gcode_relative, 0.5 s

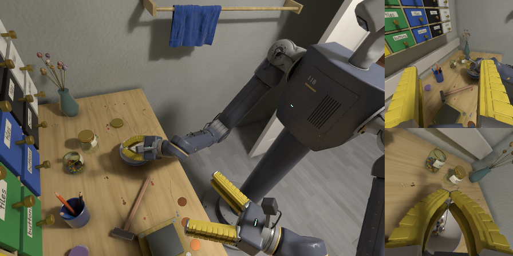R 718 -273 137, 67 -61 -42, -35 -76 55, 0. L 635 106 370, 54 -84 -7, -84 -53 -4, 110. Camera 805 235 824, -42 -54 -73, -87 48 15

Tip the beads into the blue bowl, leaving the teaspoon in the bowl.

T1 G91 G1 X2.2 Y2.9 Z-1.6 A-0.7 B0.3 C0.4 S0.3
